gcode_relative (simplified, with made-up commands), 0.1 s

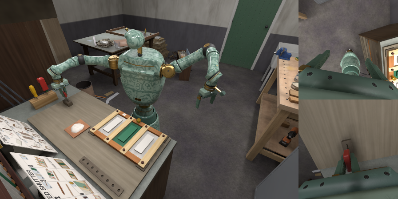R 429 -530 118, 0 2 -100, 97 -26 -1, 15. L 283 537 218, 0 0 -100, 70 -71 0, 110. Base. Camera 1123 444 827, -75 -26 -61, -34 94 1

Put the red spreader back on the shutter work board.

T1 G91 G1 X-0.2 Y-0.2 Z-1.0 A0.0 B0.0 C0.0 S7.6
